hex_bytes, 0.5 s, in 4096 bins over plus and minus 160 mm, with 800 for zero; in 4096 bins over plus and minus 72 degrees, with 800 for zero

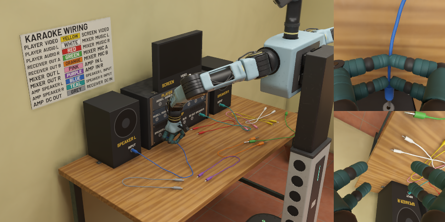R 677 825 2248, -30 95 6, -20 0 -98, 58, tips 19 -37 119, 19 37 119, -19 37 119, -19 -36 120. L 22 979 1755, -4 100 4, -68 0 -74, 0, tips 19 5 107, 19 -6 107, -19 -8 107, -19 8 107. Base. Camera 1015, 0 41 91, 100 1 0

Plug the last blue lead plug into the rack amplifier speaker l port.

8008008008008008007C98008008008008008008008008008008008007618017F68007FC800FFF800800800800800800800800800800800800800800800
